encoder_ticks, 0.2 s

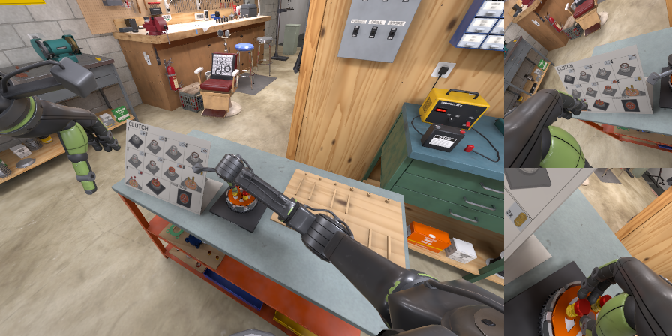R joints 47 6 -46 79 5 -89 58, 594 -61 112, 0 0 -100, 95 -31 0, 18, tips 8 32 123, 25 64 125, 6 67 126, -10 42 56, -22 42 51. L joints 103 53 -66 122 81 -101 65, 424 194 427, 0 -1 -100, -100 0 0, 96, tips 15 12 123, 21 -106 124, 4 -106 125, -13 -107 122, -28 -104 102. Torso joints 462. Base. Camera 105 -16 657, 72 -17 -67, -22 -97 0
2579,2118,1527,2944,2099,1031,2712,18,8,32,123,25,64,125,6,67,126,-10,42,56,-22,42,51,3223,2648,1301,3436,2965,894,2792,96,15,12,123,21,-106,124,4,-106,125,-13,-107,122,-28,-104,102,462,0,0,2048

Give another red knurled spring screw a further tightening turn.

2573,2182,1529,2983,2230,1142,2511,27,14,26,124,24,69,125,6,67,125,-10,41,60,-21,39,55,3222,2650,1301,3435,2965,895,2790,96,15,12,123,21,-106,124,4,-106,125,-13,-107,122,-28,-104,102,462,0,0,2048
